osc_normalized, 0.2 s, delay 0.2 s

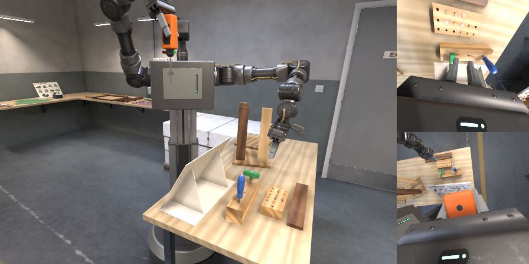R 541 -38 733, 20 38 -90, 88 -47 0, 42. L 493 393 245, 9 -26 -96, 78 -58 23, 21. Base. Camera 1366 -4 636, -95 7 -30, 7 100 1

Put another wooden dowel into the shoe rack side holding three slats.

[0.000, 0.000, 0.000, 0.000, 0.000, 0.000, 0.42, 0.008, 0.057, -0.121, -0.023, 0.058, 0.287, 0.62, 0.000, 0.000, 0.000]
